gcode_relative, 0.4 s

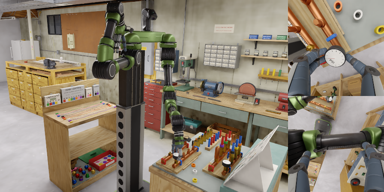R 143 -381 1643, 0 0 -100, 39 -92 0, 126, tips 0 -75 146, 12 74 147, -12 74 147. L 478 -198 980, -12 10 -99, 78 -61 -16, 43, tips 0 31 145, 12 -29 146, -12 -30 146. Base. Camera 1121 -1327 1733, -61 74 -27, 76 64 3

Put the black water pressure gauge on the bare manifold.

T2 G91 G1 X0.1 Y0.5 Z1.8 A0.3 B0.9 C15.3 S48.1
T2 M100 (thumb) 0.0 17.2 3.4
T2 M100 (index) 0.0 -15.6 3.1
T2 M100 (middle) 0.0 -14.2 2.2
